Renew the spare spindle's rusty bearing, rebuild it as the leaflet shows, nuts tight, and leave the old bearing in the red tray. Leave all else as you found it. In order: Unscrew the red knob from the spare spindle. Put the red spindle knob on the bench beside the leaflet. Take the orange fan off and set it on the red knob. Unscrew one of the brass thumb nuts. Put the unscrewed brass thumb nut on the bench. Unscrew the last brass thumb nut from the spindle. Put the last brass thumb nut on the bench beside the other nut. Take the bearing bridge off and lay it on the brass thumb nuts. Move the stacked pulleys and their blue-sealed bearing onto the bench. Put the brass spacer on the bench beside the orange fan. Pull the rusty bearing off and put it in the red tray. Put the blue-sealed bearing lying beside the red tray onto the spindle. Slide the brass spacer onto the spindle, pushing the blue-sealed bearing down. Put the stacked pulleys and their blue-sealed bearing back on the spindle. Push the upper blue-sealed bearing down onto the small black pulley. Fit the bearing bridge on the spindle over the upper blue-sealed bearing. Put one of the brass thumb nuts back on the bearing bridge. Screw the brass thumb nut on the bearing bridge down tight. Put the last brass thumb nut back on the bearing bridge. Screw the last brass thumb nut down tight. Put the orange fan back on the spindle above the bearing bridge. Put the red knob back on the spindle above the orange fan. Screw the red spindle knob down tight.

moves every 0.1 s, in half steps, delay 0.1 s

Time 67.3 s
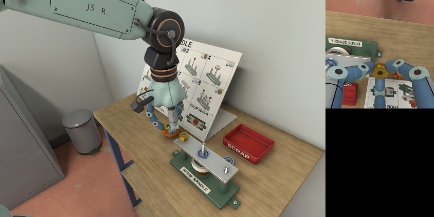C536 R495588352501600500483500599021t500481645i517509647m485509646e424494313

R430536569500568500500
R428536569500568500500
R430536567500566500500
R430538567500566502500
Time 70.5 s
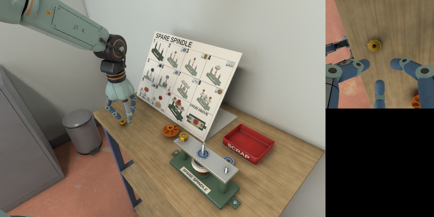C536 R463602383499600500598501483040t500473646i525514647m476514646e421495321

R575466434498584500500
R576466432498586500500
R577466434498584498500
R577466434498586498500
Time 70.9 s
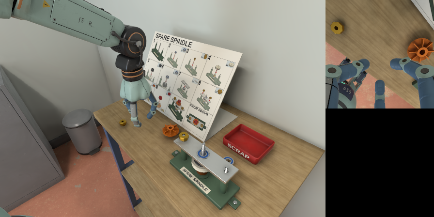C536 R480595369499600501569501428040t500472646i525514647m476514646e423494316

R577466434498586498500
R577466434498586498500
R573468437498584500500
R571474439498584500500
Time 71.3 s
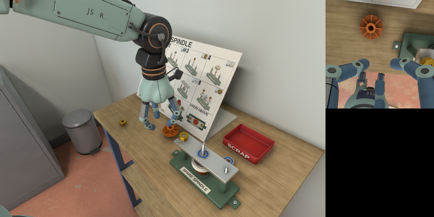C536 R496587355500600501512501401040t500472646i525514647m476514646e426495313

R566484444498586498500
R546506462498586498500
R524526481498586500500
R509534493498586500500
